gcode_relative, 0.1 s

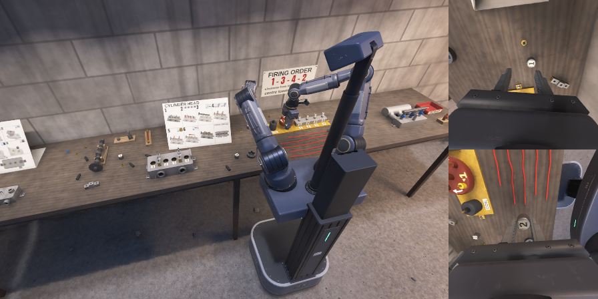R 384 -29 193, 0 1 -100, -100 0 0, 29. L 624 137 124, -1 0 -100, 97 -26 -1, 50. Base. Camera -630 591 1037, 72 -16 -68, -23 -97 -2

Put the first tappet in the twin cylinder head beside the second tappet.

T1 G91 G1 X0.0 Y0.0 Z0.0 A0.0 B0.0 C0.0 S0.0
T2 G91 G1 X5.3 Y-3.9 Z-15.6 A0.2 B0.0 C1.0 S49.6
